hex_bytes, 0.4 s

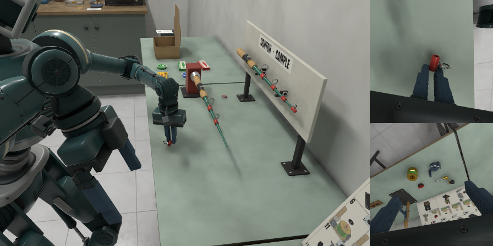R -91 348 373, 38 92 -5, 11 0 99, 110. L -38 649 951, 7 100 1, -96 6 28, 10. Base. Camera 1505, 1 52 85, 100 -2 0

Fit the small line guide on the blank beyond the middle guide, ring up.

80080080080080080000093867A7C29F16A5C8CFD5800800800
